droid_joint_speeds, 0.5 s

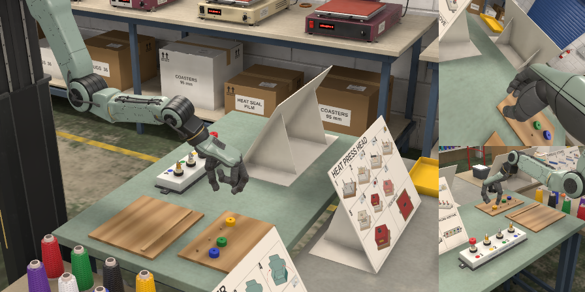R joints 1 18 81 17 -67 -28, 685 65 93, -1 1 -100, 90 43 -1, 34, tips 19 30 149, 31 82 150, 8 83 150, -13 48 80. Torso joints 836. Base. Camera 1587 -1248 988, -52 74 -43, 82 57 -2

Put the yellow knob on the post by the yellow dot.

[0.20, 0.30, -0.67, 0.25, 0.23, -0.51, 0.70, 0.000, 0.000, 0.000, 0.000, 0.000, 0.000, 0.000, 0.000, 0.000, 0.000, 0.000, 0.000, 0.000, 0.000, 0.000, 0.000]
